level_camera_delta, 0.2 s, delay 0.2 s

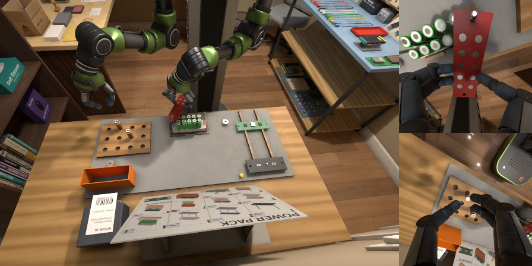R -347 526 468, 1 100 0, 77 0 64, 18, tips 0 -18 146, 12 17 146, -12 17 147. L -63 594 530, 2 100 -4, -95 3 32, 36, tips 0 27 129, 12 -26 130, -12 -26 130. Base. Camera 688, 3 84 55, 100 -3 0

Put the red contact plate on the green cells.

R500500500500500500501t500501500i500499500m500500501 L499497501503499501485t500497499i500502499m500502499 B500500500
